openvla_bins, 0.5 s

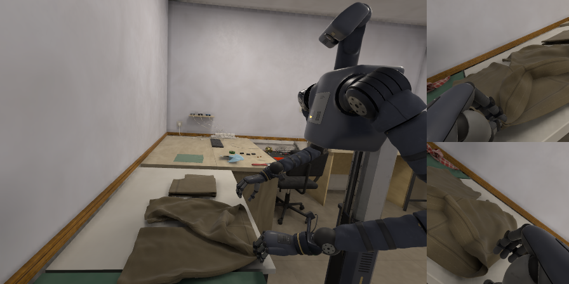R 162 280 1006, -40 92 4, -89 -38 -24, 41, tips 15 19 124, 21 75 125, 4 75 125, -13 76 121, -28 78 109. L 168 379 691, -36 76 54, 90 44 -2, 0, tips 11 -51 120, 21 -55 126, 4 -58 128, -13 -47 122, -28 -49 109. Base. Camera 532, 6 -98 -20

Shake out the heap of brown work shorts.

129 116 126 140 80 114 114 128 127 128 128 128 128 128 128 128 128 128 128 128 129 128 128 128 128 128 128 128 0 128 128 128 128 128 128 128 128 128 128 128 128 128 128 128 128 128 128
